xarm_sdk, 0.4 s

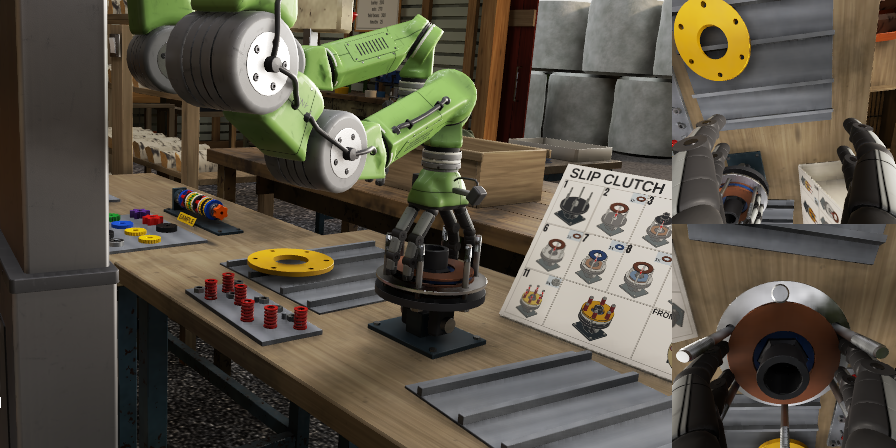R 446 -50 943, 0 0 -100, -99 -14 0, 121, tips 19 -68 148, 18 68 148, -18 68 148, -18 -68 147. L 572 207 1035, 0 1 -100, 100 0 0, 126, tips 18 74 146, 18 -73 147, -18 -74 147, -18 73 147. Base. Camera -261 -940 1250, 50 84 -22, 87 -50 6
right.set_servo_cartesian([446.4, -49.7, 942.9, 179.9, 0.2, -81.9])
right.set_gripper_position(812)
right.move_thumb(18.9, -68.3, 147.6)
right.move_index(18.4, 68.3, 147.6)
right.move_middle(-18.4, 68.0, 148.0)
right.move_ring(-18.4, -67.9, 147.5)
left.set_servo_cartesian([572.0, 206.7, 1034.8, 179.9, -0.6, 89.9])
left.set_gripper_position(850)
left.move_thumb(18.1, 74.3, 146.4)
left.move_index(18.4, -73.4, 146.6)
left.move_middle(-18.4, -73.6, 146.7)
left.move_ring(-18.4, 73.5, 146.5)
base.move(0.0, 0.0, 0.0)

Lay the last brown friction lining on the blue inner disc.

right.set_servo_cartesian([446.4, -49.4, 941.3, 180.1, 0.2, -81.9])
right.set_gripper_position(712)
right.move_thumb(18.2, -58.5, 149.8)
right.move_index(18.9, 52.3, 151.0)
right.move_middle(-17.9, 52.9, 151.4)
right.move_ring(-17.9, -52.4, 150.7)
left.set_servo_cartesian([570.3, 205.2, 1030.0, 179.9, -0.1, 89.7])
left.set_gripper_position(848)
left.move_thumb(18.1, 72.3, 146.4)
left.move_index(18.4, -72.0, 146.6)
left.move_middle(-18.4, -72.0, 146.8)
left.move_ring(-18.4, 72.1, 146.5)
base.move(-0.1, -0.2, 0.0)
